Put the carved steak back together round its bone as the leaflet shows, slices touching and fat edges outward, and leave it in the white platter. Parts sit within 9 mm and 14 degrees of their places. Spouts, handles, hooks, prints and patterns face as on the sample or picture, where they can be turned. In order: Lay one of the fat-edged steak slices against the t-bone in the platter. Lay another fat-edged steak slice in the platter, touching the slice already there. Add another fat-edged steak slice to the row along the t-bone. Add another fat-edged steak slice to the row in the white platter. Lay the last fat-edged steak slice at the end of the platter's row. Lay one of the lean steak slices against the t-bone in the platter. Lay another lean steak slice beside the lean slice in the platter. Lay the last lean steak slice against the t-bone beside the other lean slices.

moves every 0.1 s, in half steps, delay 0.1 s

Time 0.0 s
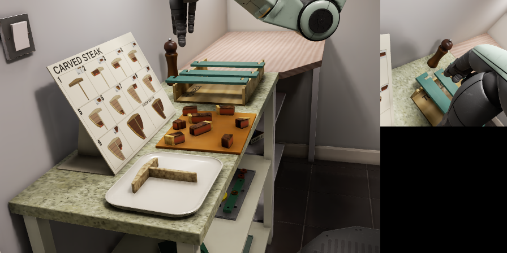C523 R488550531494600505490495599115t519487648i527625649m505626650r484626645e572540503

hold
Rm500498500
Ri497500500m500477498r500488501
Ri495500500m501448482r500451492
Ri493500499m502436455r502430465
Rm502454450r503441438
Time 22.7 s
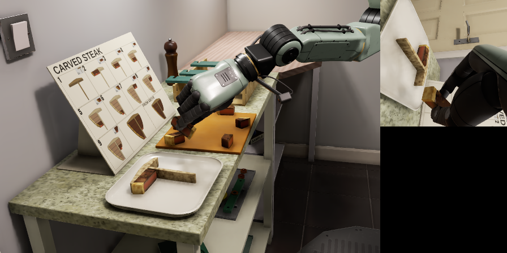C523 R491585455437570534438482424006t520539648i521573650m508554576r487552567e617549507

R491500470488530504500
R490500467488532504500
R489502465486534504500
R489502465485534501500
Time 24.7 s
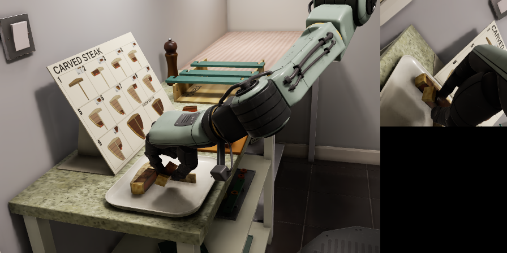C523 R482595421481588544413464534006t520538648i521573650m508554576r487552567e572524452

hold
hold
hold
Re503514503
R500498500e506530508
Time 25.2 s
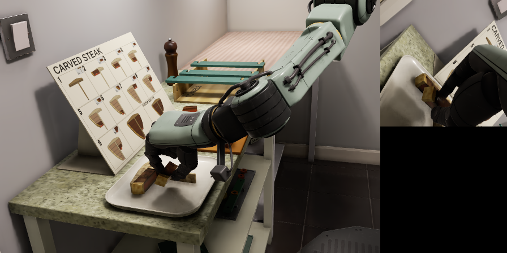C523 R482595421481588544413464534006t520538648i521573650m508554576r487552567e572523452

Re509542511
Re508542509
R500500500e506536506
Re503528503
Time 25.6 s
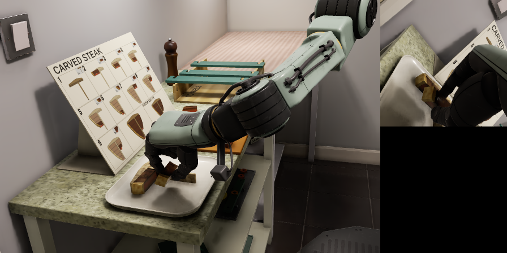C523 R482595421481588544413464534006t520538648i521573650m508554576r487552567e573531454

hold
hold
hold
hold
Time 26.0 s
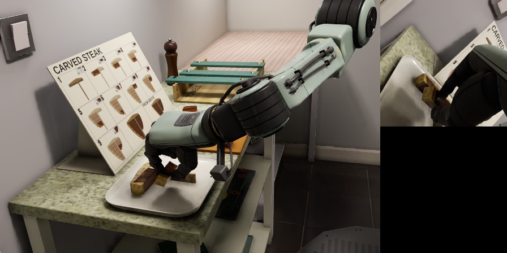C523 R482594421481588544413464534006t520538648i521573650m508554576r487552567e574535455

R498518506501504509500t501505499i500495499
R494532513504506518500t500502500i500498500
R495528509504504514500t500499500i500501500
R497516501500502506500
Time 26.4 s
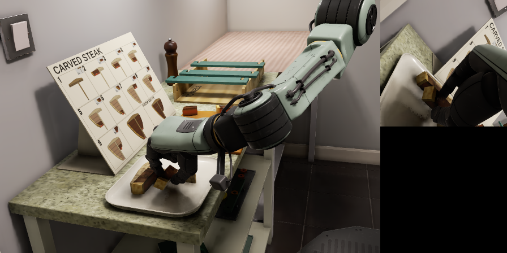C523 R482598423476586546416458536007t520538649i521574650m508554576r487552567e573533453

R499506502t500499500
R496498505t500498500i500501500
R487494506t501496500i500503500
R480490508t500492500i499507500m500499503r500498503
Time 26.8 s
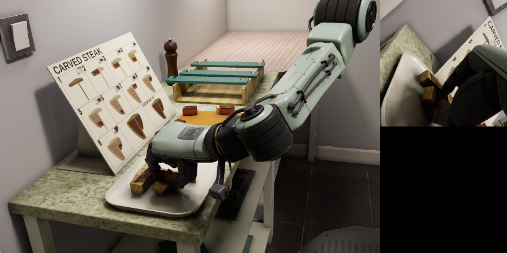C523 R481600423474585546418456536009t519537649i521575650m508554576r487552567e572532452

R473490512t500490500i498510500m500497505r500497507
R468494514t500490500i499510500m500499509r500497508
R472496514t500494500m500500507r500498507
R480498510i500503500m500500505r500499505
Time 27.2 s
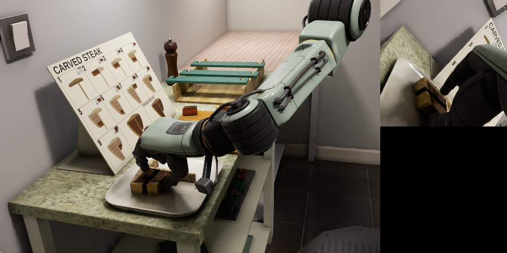C523 R475598425475585546418456536023t519527649i520585650m508552582r487549574e569530452

Rm500500503r500500504
R497500501m500500503
hold
Rm500501502
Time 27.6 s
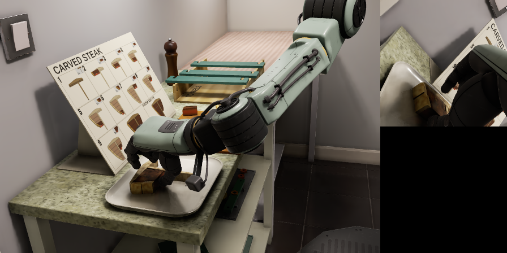C523 R472598427475585546418456536027t519524649i520588650m508552588r487548580e567529452

R502496501
R511480504499504504500
R523462512499506508500
R535454535499512515500
R541456554497516522500
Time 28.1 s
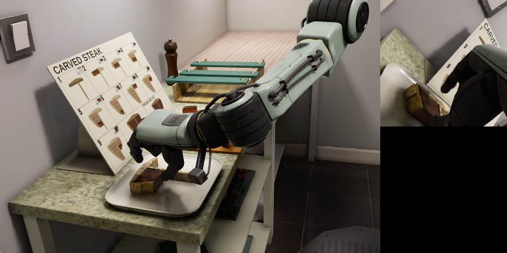C523 R475594428473585546420454538028t519524649i520588650m508553589r487548580e571533455

R544464568497518528500
R548472577498518531500
R550480583497516535500
R553486586494514536500
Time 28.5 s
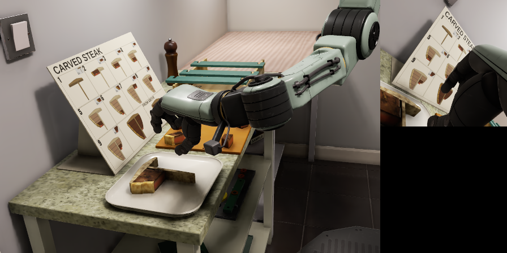C523 R484585441463580547436441549028t519524649i520588650m508553589r487548580e582545468

R554490590490510535500
R552494594485508533500
R551498593479508531500
R550500589475510525500
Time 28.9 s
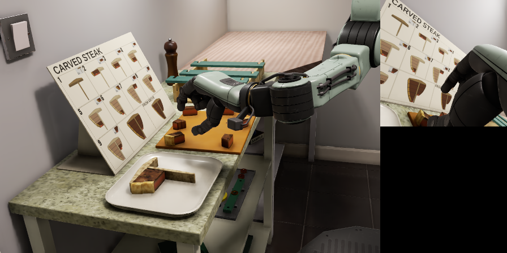C523 R495582461447573543456433559028t519524649i520588650m508553589r487548580e597554486

R546502583472512520500
R539504577469514517500
R535506571468516512500
R534506569470518509500
